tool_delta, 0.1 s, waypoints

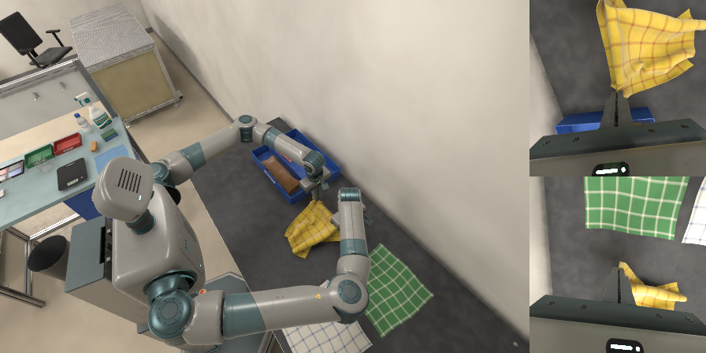R 201 1053 540, 7 100 4, -86 8 -51, 2. L 99 1050 716, 6 100 4, -86 8 -51, 3. Base. Camera 1150, -10 77 63, 99 13 0

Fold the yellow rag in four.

R502483518505500500498 L502484518505500500502 B500499500
